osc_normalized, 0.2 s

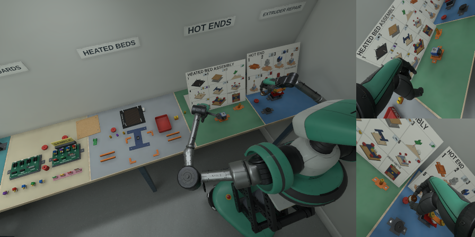R 513 -171 149, 0 0 -100, 99 12 0, 7, tips 15 31 124, 15 62 125, 7 45 63, -10 42 56, -22 41 51. L 471 265 130, 0 0 -100, -77 63 0, 28, tips 15 -17 124, 15 -77 125, 7 -43 75, -10 -40 66, -21 -40 59. Base. Camera -86 590 1061, 54 -15 -83, -31 -95 -3

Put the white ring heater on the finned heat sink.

[-0.012, 0.298, -0.051, -0.002, -0.006, 0.159, 1.00, 0.000, 0.000, 0.000, 0.000, 0.000, 0.000, 0.000, 0.000, 0.000, 0.000, 0.000, 0.000, 0.000, 0.000, 0.000, 0.000, 0.000, 0.000, 0.000, 0.000, 0.000, 0.41, 0.000, 0.000, 0.000, 0.000, 0.000, 0.000, 0.000, 0.000, 0.000, 0.000, 0.000, 0.000, 0.000, 0.000, 0.000, 0.000, 0.000, 0.000]
